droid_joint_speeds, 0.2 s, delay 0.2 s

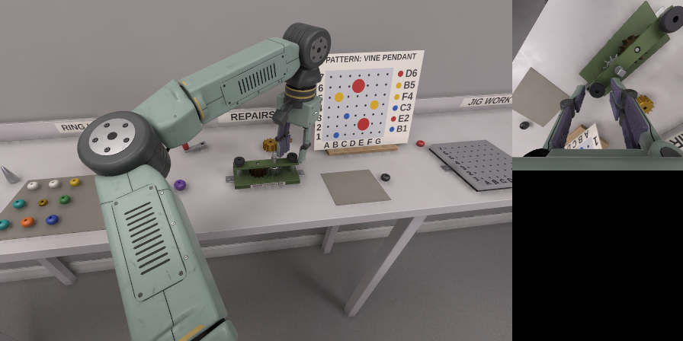R joints -37 106 76 91 73 103 161, 737 -96 76, 0 0 -100, 63 78 0, 42. Torso joints 556. Camera 240 0 444, 76 0 -66, -1 -100 0

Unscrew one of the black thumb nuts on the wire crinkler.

[0.00, -0.01, 0.01, 0.00, 0.01, -0.01, 0.00, 0.65, 0.000]
